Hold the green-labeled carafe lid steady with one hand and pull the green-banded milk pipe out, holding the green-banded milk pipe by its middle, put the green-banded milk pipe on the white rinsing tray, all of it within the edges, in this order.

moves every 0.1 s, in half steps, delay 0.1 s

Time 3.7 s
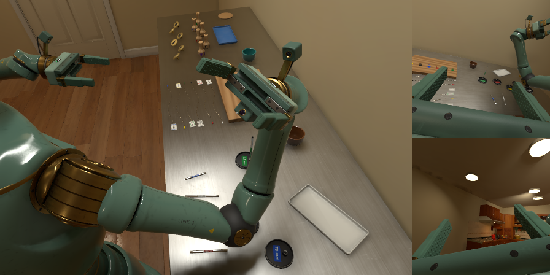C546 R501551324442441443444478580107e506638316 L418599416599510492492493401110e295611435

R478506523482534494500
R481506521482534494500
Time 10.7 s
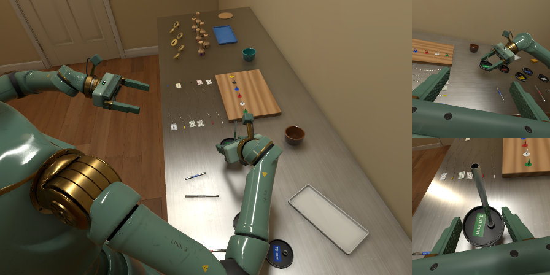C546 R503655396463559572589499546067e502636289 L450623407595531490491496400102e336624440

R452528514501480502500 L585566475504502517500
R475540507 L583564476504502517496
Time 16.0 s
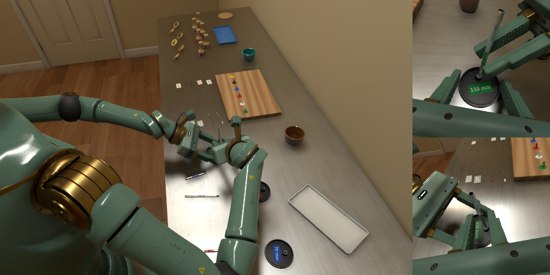C546 R499657398466554577591500541022e498641287 L498667394584554491490500401068e381630417

hold
hold
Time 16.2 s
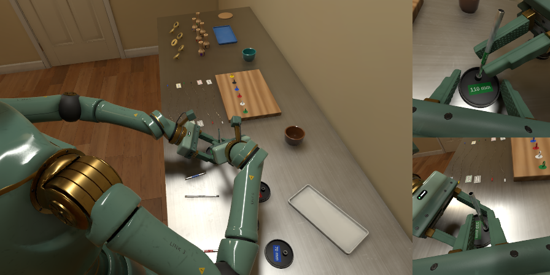C546 R499657398466554577591500541005e498641287 L498667394584554491490500401068e381630417

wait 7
R497498500 L499502498
R497496500 L499506498
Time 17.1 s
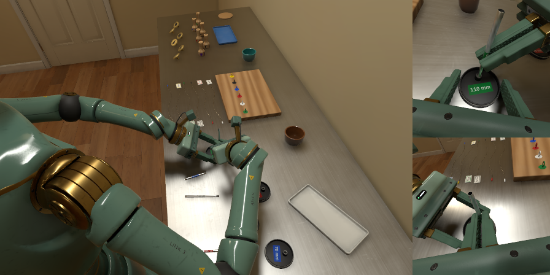C546 R499657398466554577591500540004e498641287 L498667394584554491490500401068e381630417

R499494498 L499508498
R500492497 L500512500
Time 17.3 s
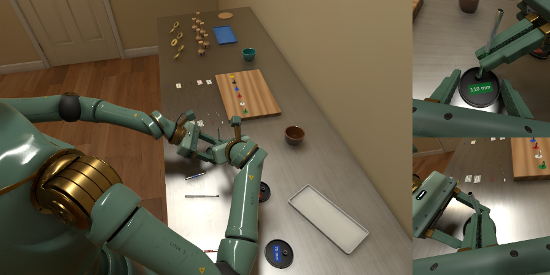C546 R499657398467555577591499540004e498641287 L498667394584553491490500401068e381630417

R500492500
R497490503
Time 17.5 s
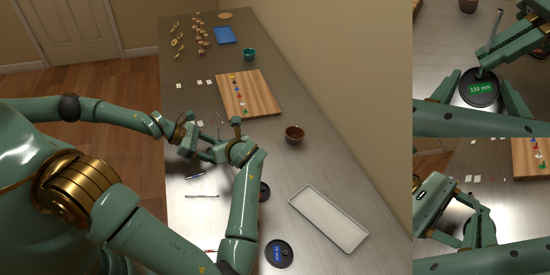C546 R499657398466555577591499540004e498640287 L498667394584553491489500401068e381630417

R498488501
R499486498
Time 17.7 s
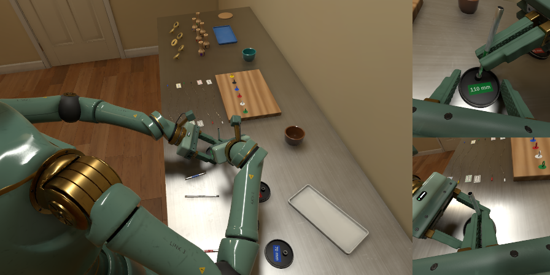C546 R499656398467556576591499540004e499640287 L498667394585553491490500401068e381630417

R499486498
R498492501
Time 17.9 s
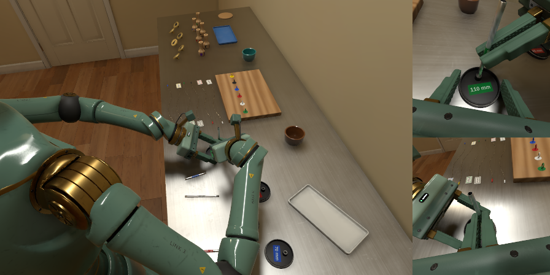C546 R499655398466555577591499541004e499640287 L498667394585553491490500401068e381630417

R501494502
R500496500
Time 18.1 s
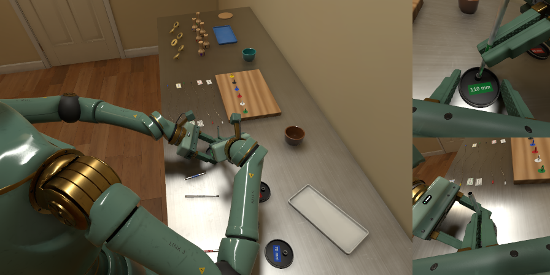C546 R499654398466554577591500541004e499639288 L498667394585553491490500401068e381630417

hold
hold
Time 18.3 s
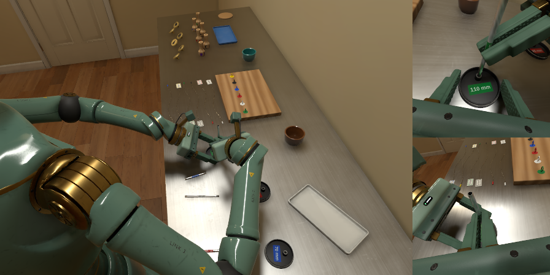C546 R498653398466554577591500541004e499639287 L498667394585553491490500401068e381630417

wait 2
R503500500
hold
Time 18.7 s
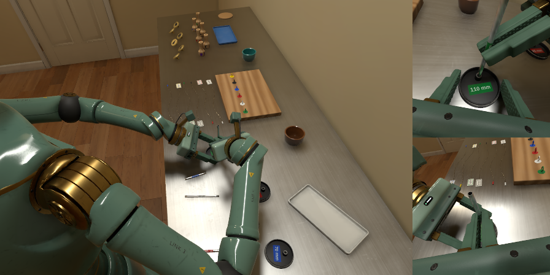C546 R499653398466554577591500541004e499639287 L498667394585553491490500401068e381630417

R503500500
hold
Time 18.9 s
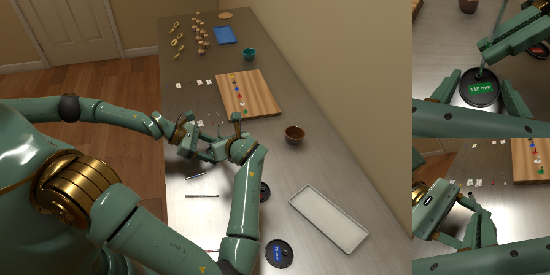C546 R499653398466554577591500541004e499639288 L498667394585553491490500401068e381630417

hold
hold
R500488497499500498500 L498504501
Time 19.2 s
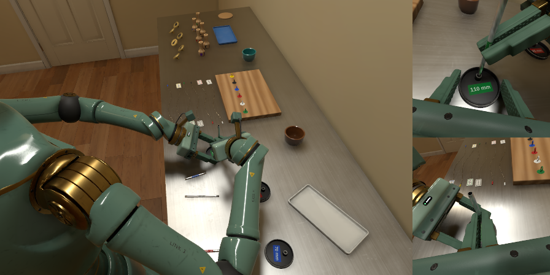C546 R499653398466554577591500541004e499639288 L498667394585553491490500401068e381630417

R505474493496498495500 L498498501
R513458484489498493500
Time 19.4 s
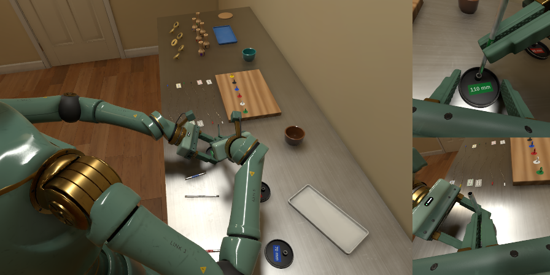C546 R500651397467556576591499541004e501637287 L498667394584553491490500401068e381630417

R521448472484498493500
R537464460477496488500 L499498498
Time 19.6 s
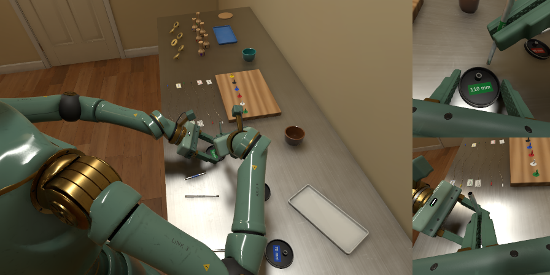C546 R502645395468561572591499541004e504631286 L498667394584554491490500401068e381630417

R552488453470494483500 L499498498500500500520
R561502448469494481500
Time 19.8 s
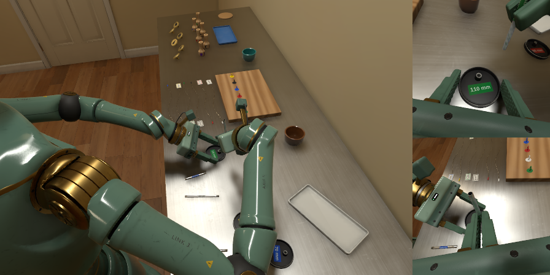C546 R507644390471570565590497544004e507622285 L498667394584554491490500401070e381630417

R562508447468496480500
R561512445466496481500
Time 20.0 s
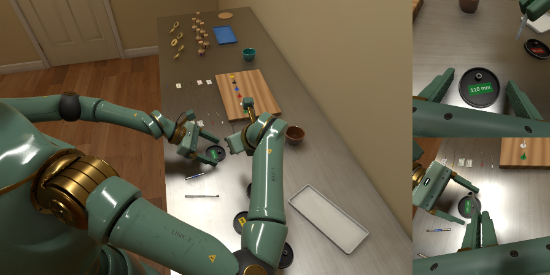C546 R514645384475579556589496545004e509615284 L498667394584554491490500401088e381630417

R563512444466496481500 L500498500
R564514445466496481500 L497492500
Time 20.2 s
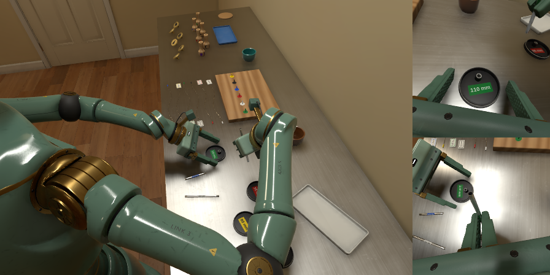C546 R521646378480587545588496547004e511608284 L498667394584554491490500401088e381630417

R564514445468494480500 L493484501e492504506
R563512444468494480500 L486472501
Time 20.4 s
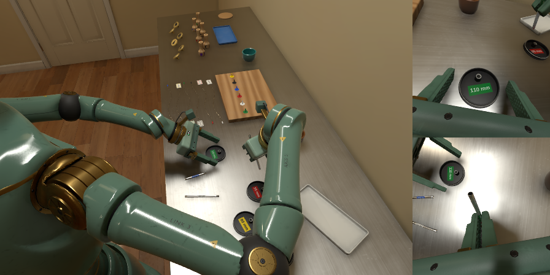C546 R528647372486593534587495550004e512603285 L497665394584554491490500401088e381630418

R563512444466496481500 L478458502
R565512444466496481500 L471448503
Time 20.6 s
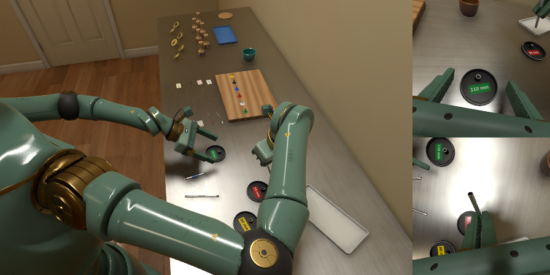C546 R535649366492597523586495552004e513599286 L495661395584554491490500401088e379629420

R565510444467496478500 L464442503
R564510443467496478500 L460438502
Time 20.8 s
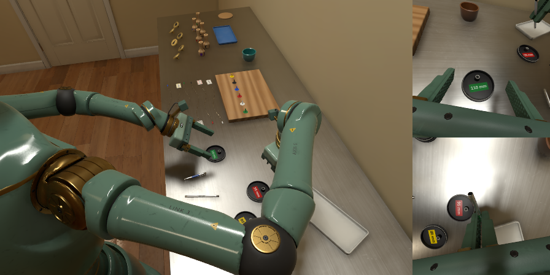C546 R542650361499599511584495553004e513594288 L491655395584554491490500401088e376627424

R564510443468496480500 L460438502
R564510443466494481500 L468454502
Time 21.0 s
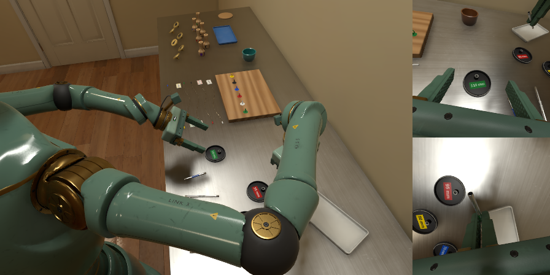C546 R549651355506600499583496555004e514590290 L487648395584554492490500401088e373624428

R565510444466494481500 L481472502
R564512445468496480500 L491486502
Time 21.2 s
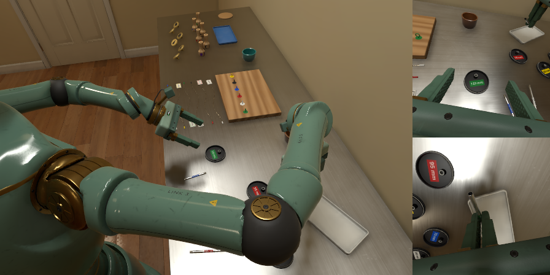C546 R556652349513598487582497557004e514585294 L484645396584554492490500401088e371622429

R561514445468496480500
R555520450469494481500
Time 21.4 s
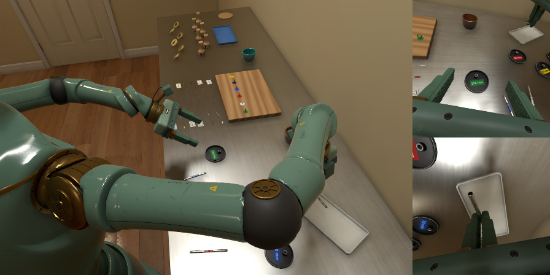C546 R562653343520595476581498559004e514582297 L484645396584554491490500401088e371622430

R545528461472496482500
R528532474480498488500
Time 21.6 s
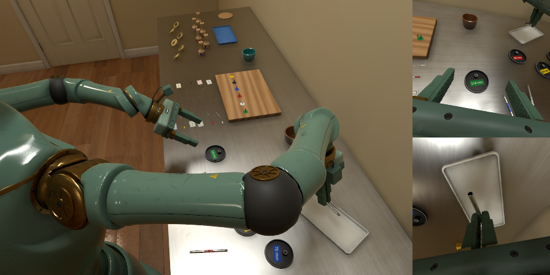C546 R567656339526590466580499560004e515580301 L484645396584554491490500401088e371622430

R511528488489498493500
hold
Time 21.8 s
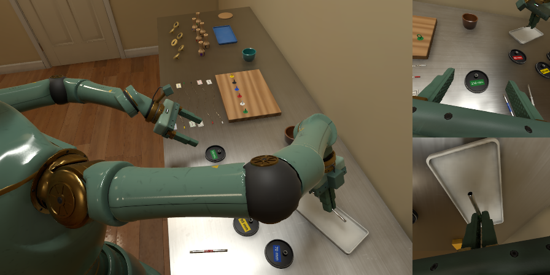C546 R569660338529588462580500561004e516581304 L484645396584554491490500401088e371622430

R499504498 L499498498
hold
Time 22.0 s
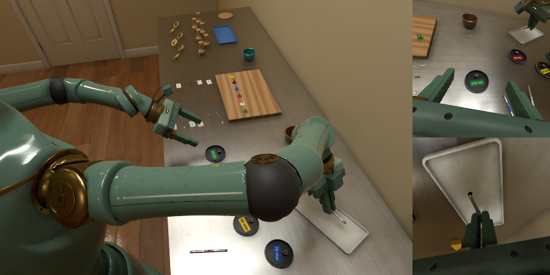C546 R569660338529588462579500561004e516581304 L484645396584554491490500401088e371622430

hold
hold
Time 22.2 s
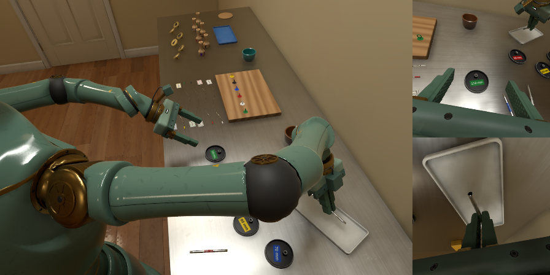C546 R569660338529588462579500561004e516581304 L484645396584554491490500401088e371622430

hold
R497498500
R497496500
hold
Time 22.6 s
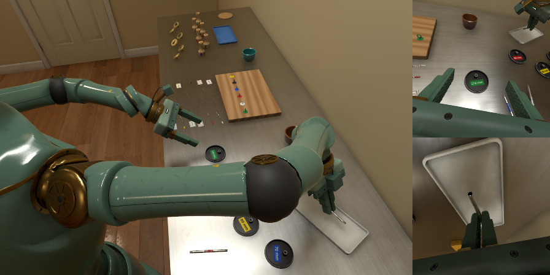C546 R569660338529588462579500561004e516581304 L484645396584554491490500401088e371622430

R499498498
R499500498
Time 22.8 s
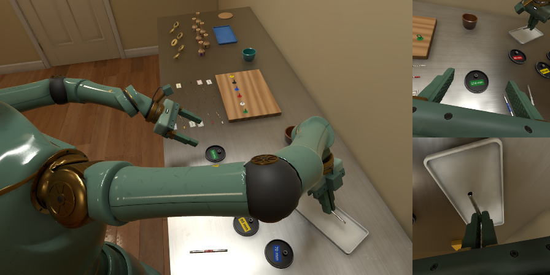C546 R569660338529588462579500561004e516581304 L484645396584554491490500401088e371622430

hold
R499502498
R499504498
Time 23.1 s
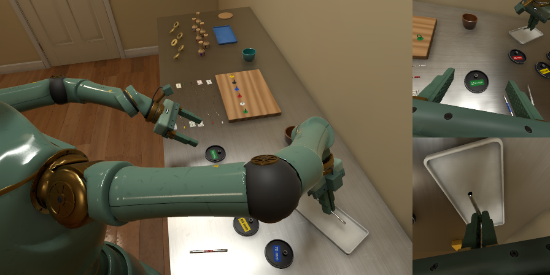C546 R569660338529588462579500561004e516581304 L484645396584554491490500401088e371622430

R500510497
R502518496
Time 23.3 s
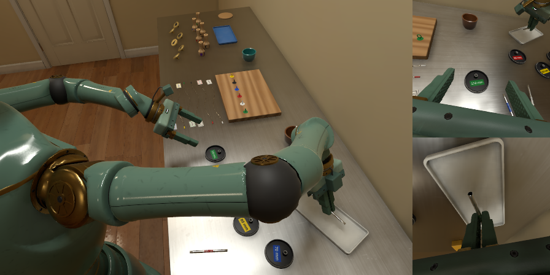C546 R569661337529588462579500561004e516581304 L484645396584554491490500401088e371622430

R502522496
R502524496
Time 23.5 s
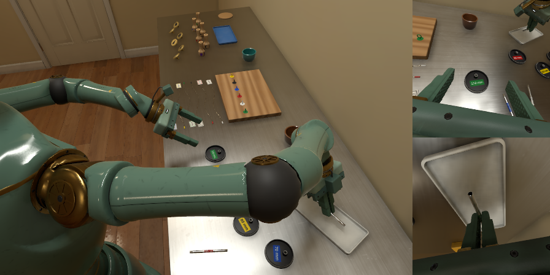C546 R569663337529588462579500561004e516582305 L484645396584554491490500401088e371622430

R502520496
R500512497
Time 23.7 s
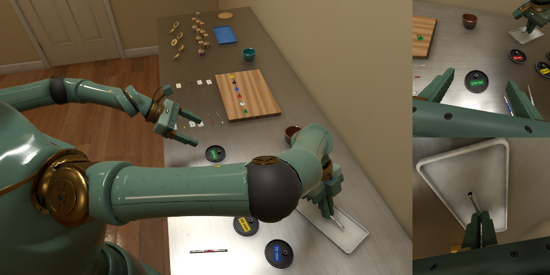C546 R569666337529588462579500561004e516583305 L484645396584554491490500401088e371622430

R499506498
R499502498
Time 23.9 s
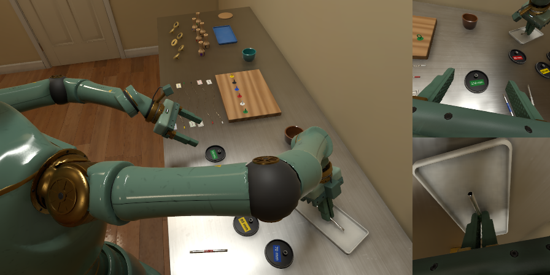C546 R569667336529588462579500561004e516584305 L484645396584554491490500401088e371622430

hold
hold
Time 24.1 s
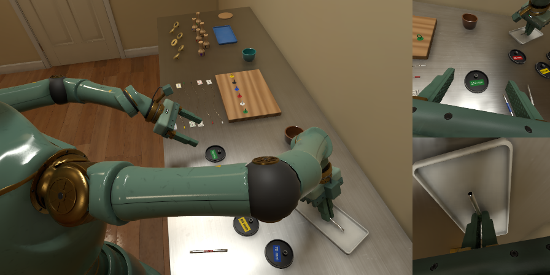C546 R569667336529588462579500561004e516584305 L484645396584554491490500401088e371622430

R499500498500500500515
hold
hold
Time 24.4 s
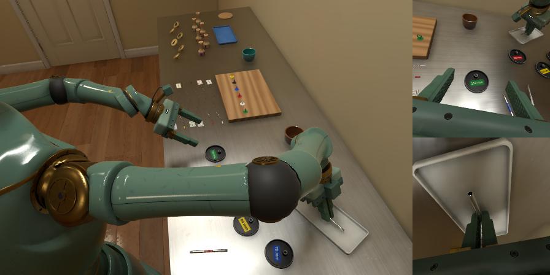C546 R569667336530588462579499561019e516584305 L484645396584554491490500401088e371622430

hold
R500494500
